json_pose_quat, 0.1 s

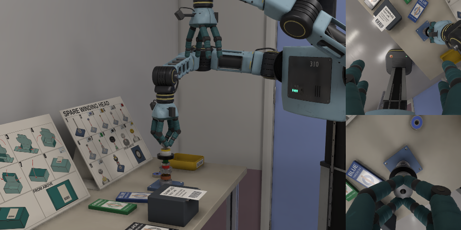R 529 -218 162, 0 0 -100, -99 -12 0, 0, tips 19 -6 130, 19 7 131, -19 6 130, -19 -7 131. L 470 -72 458, 0 0 -100, 0 -100 0, 112, tips 19 66 131, 19 -66 131, -19 -66 131, -19 66 131. Base. Camera 1129 1090 498, -43 -89 -17, -90 43 -1
{"right": {"position": [0.529, -0.218, 0.162], "rotation": [0.001, -0.747, 0.664, 0.002], "gripper": 0.000, "thumb": [0.019, -0.006, 0.130], "index": [0.019, 0.007, 0.131], "middle": [-0.019, 0.006, 0.130], "ring": [-0.019, -0.007, 0.131]}, "left": {"position": [0.470, -0.072, 0.458], "rotation": [0.001, -1.000, 0.000, 0.000], "gripper": 0.112, "thumb": [0.019, 0.066, 0.131], "index": [0.019, -0.066, 0.131], "middle": [-0.019, -0.066, 0.131], "ring": [-0.019, 0.066, 0.131]}, "base": [0.000, 0.000, 0.000]}

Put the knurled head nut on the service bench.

{"right": {"rotation": [0.001, -0.926, 0.377, 0.000], "thumb": [0.018, 0.003, 0.126], "index": [0.019, -0.008, 0.123], "middle": [-0.019, -0.008, 0.123], "ring": [-0.019, 0.008, 0.123]}}
